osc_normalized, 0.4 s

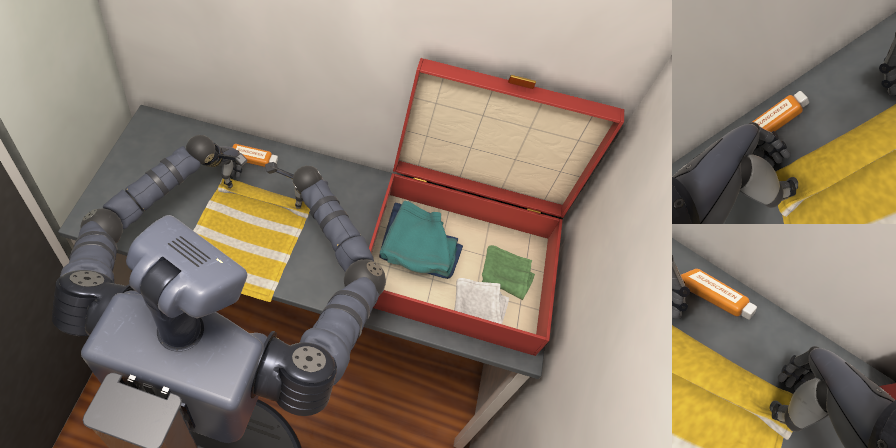R 672 -9 21, -14 12 -98, 99 0 -14, 30, tips 15 25 124, 21 70 125, 4 69 125, -13 70 122, -28 72 109. L 672 200 19, -12 -13 -98, -99 -1 12, 29, tips 15 -25 124, 21 -69 125, 4 -69 125, -13 -70 122, -27 -72 109. Base. Camera -316 -331 1484, 54 12 -83, 31 -95 7

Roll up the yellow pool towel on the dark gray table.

[-0.004, 0.002, -0.007, 0.000, 0.000, 0.000, 0.35, -0.006, -0.010, 0.005, 0.000, 0.000, 0.000, 0.000, 0.000, 0.000, 0.000, 0.000, 0.000, 0.000, 0.000, 0.000, -0.005, -0.004, -0.014, 0.000, 0.000, 0.000, 0.37, 0.000, 0.000, 0.000, 0.000, 0.000, 0.000, 0.000, 0.000, 0.000, 0.000, 0.000, 0.000, 0.000, 0.000, 0.000, 0.000, 0.000, 0.000]
